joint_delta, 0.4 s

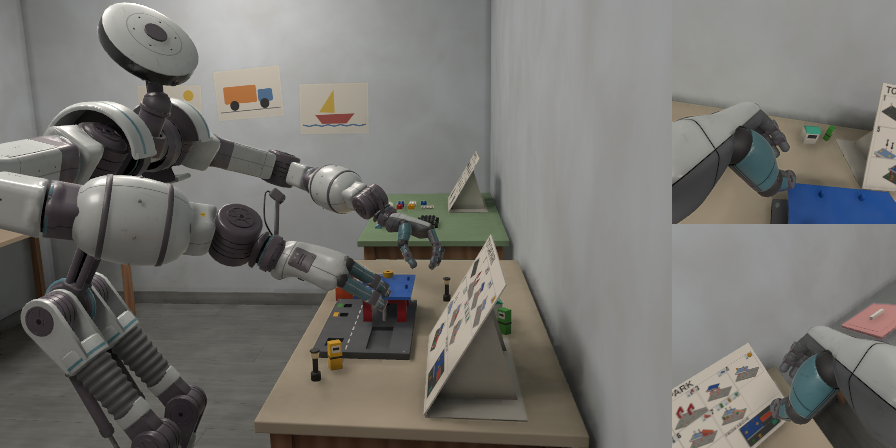R joints 80 92 -69 119 27 -28 132, 706 -465 253, 57 58 -59, 71 -70 0, 49, tips 21 23 153, 30 93 154, 6 93 154. L joints 82 63 -71 108 44 -32 90, 777 213 127, 18 -65 -74, -97 -26 -2, 33, tips 22 -31 153, 30 -85 155, 6 -85 154. Torso joints 439. Base. Camera 849 -1588 601, -17 97 -20, 99 16 -4

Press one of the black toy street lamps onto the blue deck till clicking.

R499499499499498500501501t500500500i500500500m500500500 L374485608514268450774501t500500500m500500500 B500500500
